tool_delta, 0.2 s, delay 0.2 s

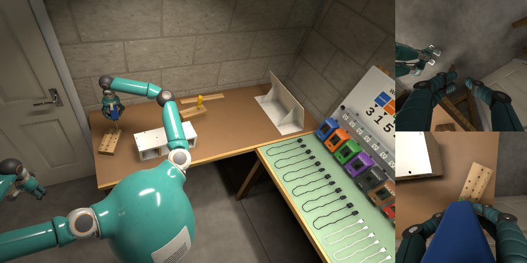R -353 1009 910, 1 100 0, -94 1 -35, 35, tips 0 -26 145, 12 26 146, -12 27 146. L -593 1056 438, -1 100 1, -96 -1 29, 14, tips 0 16 146, 12 -15 147, -12 -15 147. Base. Camera 1234, 9 77 64, 99 -12 0

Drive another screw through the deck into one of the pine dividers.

R453526530500499500485t500535483i500472489m500470488 L500500501500500500501i500500500m500501500
